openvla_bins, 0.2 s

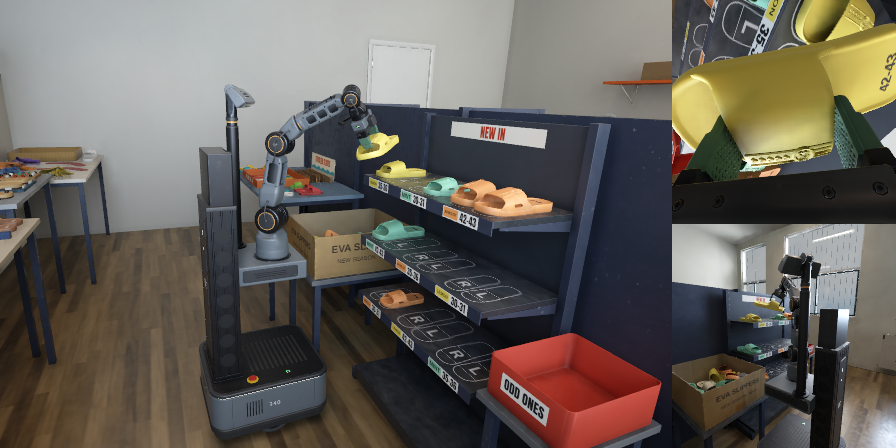R 137 -331 1702, 43 74 52, 36 -66 66, 78. Base. Camera 1375, 3 -96 -27

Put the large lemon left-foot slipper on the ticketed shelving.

126 138 116 134 139 129 186 128 128 128
